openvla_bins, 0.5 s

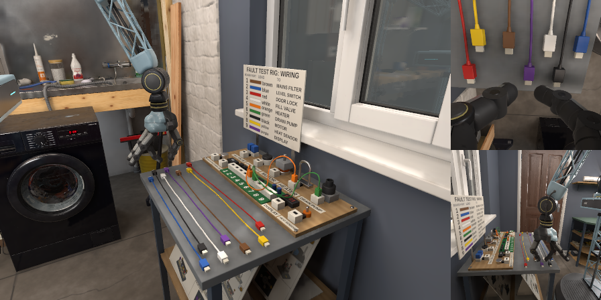R -226 22 1029, 3 93 36, -88 20 -44, 20, tips 0 -23 176, 30 125 157, 0 20 178, -30 122 160. Base. Camera 447, -2 -93 -36

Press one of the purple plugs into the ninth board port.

132 157 128 129 129 129 33 128 128 128 128 128 128 128 128 128 128 128 128 128 128 128
